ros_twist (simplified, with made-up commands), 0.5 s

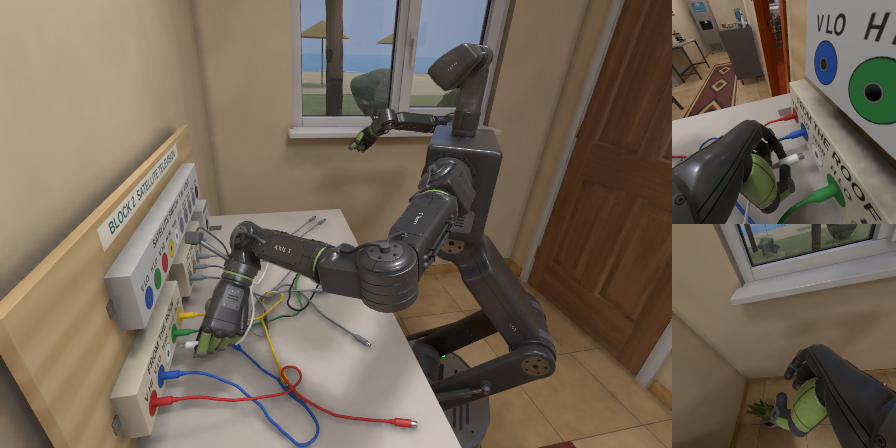R 454 -411 207, 64 31 -70, 26 -95 -18, 10, tips 17 29 107, 17 65 108, 7 44 74, -10 40 66, -21 40 59. L 427 605 75, 42 26 -87, 53 -85 0, 1, tips 18 -35 106, 19 -57 108, 6 -45 62, -10 -43 55, -22 -42 50. Base. Camera 50 960 574, 28 -85 -45, -95 -32 3

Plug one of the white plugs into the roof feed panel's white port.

right_twist: {linear: {x: 0.000, y: 0.000, z: 0.000}, angular: {x: 0.00, y: 0.00, z: 0.00}}
right_gripper: {position: 0.011}
right_thumb: {thumb_x: 0.000, thumb_y: 0.000, thumb_z: 0.000}
right_index: {index_x: 0.000, index_y: 0.000, index_z: 0.000}
right_middle: {middle_x: 0.000, middle_y: 0.000, middle_z: 0.000}
right_ring: {ring_x: 0.000, ring_y: 0.000, ring_z: 0.000}
right_little: {little_x: 0.000, little_y: 0.000, little_z: 0.000}
left_twist: {linear: {x: 0.018, y: 0.011, z: -0.014}, angular: {x: 0.01, y: 0.00, z: 0.01}}
left_gripper: {position: 0.000}
left_thumb: {thumb_x: 0.000, thumb_y: 0.003, thumb_z: 0.001}
left_index: {index_x: 0.000, index_y: -0.002, index_z: 0.001}
left_middle: {middle_x: 0.000, middle_y: 0.000, middle_z: 0.000}
left_ring: {ring_x: 0.000, ring_y: 0.000, ring_z: 0.000}
left_little: {little_x: 0.000, little_y: 0.000, little_z: 0.000}
cmd_vel: {linear: {x: 0.000, y: 0.000}, angular: {z: 0.000}}
